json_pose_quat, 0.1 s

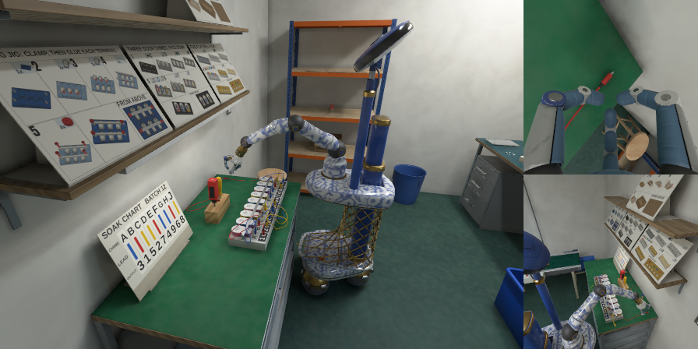R 724 123 65, 51 -7 -86, 31 -92 26, 20, tips 0 -18 133, 16 9 133, -16 9 133. Base. Camera 79 1663 837, 24 -87 -43, -96 -27 0
{"arm": {"position": [0.724, 0.123, 0.065], "rotation": [0.087, 0.946, 0.185, 0.252], "gripper": 0.020, "thumb": [0.000, -0.018, 0.133], "index": [0.016, 0.009, 0.133], "middle": [-0.016, 0.009, 0.133]}, "base": [0.000, 0.000, 0.000]}

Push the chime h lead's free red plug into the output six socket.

{"arm": {"position": [0.739, 0.126, 0.037], "rotation": [0.084, 0.944, 0.196, 0.253], "gripper": 0.021, "thumb": [0.000, -0.019, 0.133], "index": [0.015, 0.009, 0.133], "middle": [-0.015, 0.009, 0.133]}}
